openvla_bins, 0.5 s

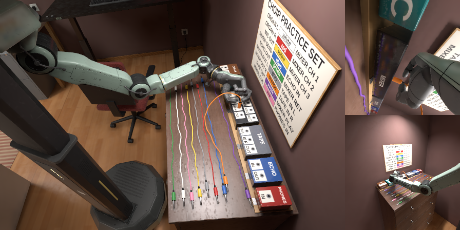R 306 -57 936, 12 89 -44, 98 -17 -7, 11, tips 20 35 128, 23 78 130, 8 52 82, -13 49 73. Base. Camera 797, -12 -64 -76

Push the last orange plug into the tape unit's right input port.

114 86 104 130 131 131 21 128 129 128 129 127 128 128 128 132 128 128 130 128 128 128
